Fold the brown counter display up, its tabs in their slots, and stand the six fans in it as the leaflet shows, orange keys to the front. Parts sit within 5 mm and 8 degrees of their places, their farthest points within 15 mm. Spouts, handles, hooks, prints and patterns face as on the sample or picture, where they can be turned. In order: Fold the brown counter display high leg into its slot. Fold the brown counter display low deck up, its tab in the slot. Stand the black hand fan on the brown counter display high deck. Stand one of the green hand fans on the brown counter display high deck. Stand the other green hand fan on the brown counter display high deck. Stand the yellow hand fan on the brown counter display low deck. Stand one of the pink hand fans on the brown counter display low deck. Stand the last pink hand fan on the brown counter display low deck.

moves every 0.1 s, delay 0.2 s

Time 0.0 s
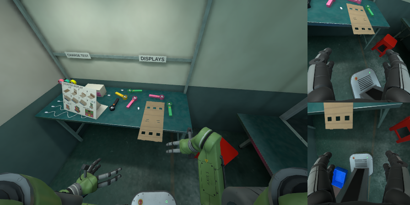C545 R537653305481596522598521495126t518426647i518574647m482574647r482426647e548629223 L438660285541564565591478464126t518574647i518426647m482426647r482574647e489628236

hold
B502498501
B508491503
B517482507
B527473511
B534466514
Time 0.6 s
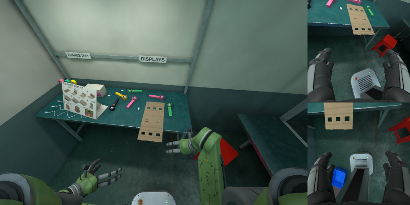C544 R538653306481596523598520495126t518426647i518574647m482574647r482426647e550629225 L439660286542563565591477464126t518574647i518426647m482426647r482574647e491628238

B540460516
B544456517
B547453519
B548452519
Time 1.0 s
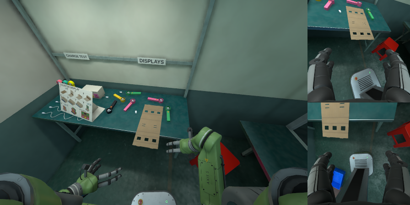C545 R537653305481596523598521495126t518426647i518574647m482574647r482426647e548629224 L439660285541564565591478464126t518574647i518426647m482426647r482574647e489628236

B547453519
B544456518
B540460516
B534466514
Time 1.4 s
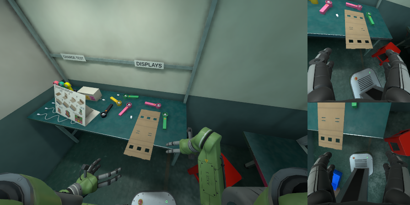C545 R537653305481596522598521495126t518426647i518574647m482574647r482426647e547629223 L438660285541564565591478464126t518574647i518426647m482426647r482574647e488628235

B527473511
B518481508
B510490504
hold
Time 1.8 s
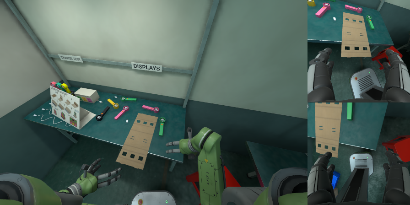C545 R536653304481596522598521495126t518426647i518574647m482574647r482426647e546629221 L438660284541564565591478464126t518574647i518426647m482426647r482574647e487628234

hold
hold
hold
hold
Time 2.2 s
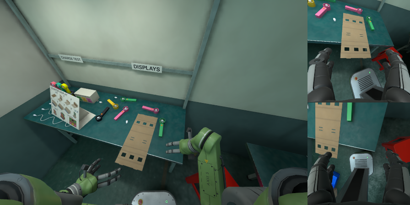C545 R537653305481596523598521495126t518426647i518574647m482574647r482426647e548629224 L439660285541564565591478464126t518574647i518426647m482426647r482574647e489628237

hold
R501503501 L501503501
R500509499e500509500 L500509500e500509500
R499517499e500517499 L499518499e500517500
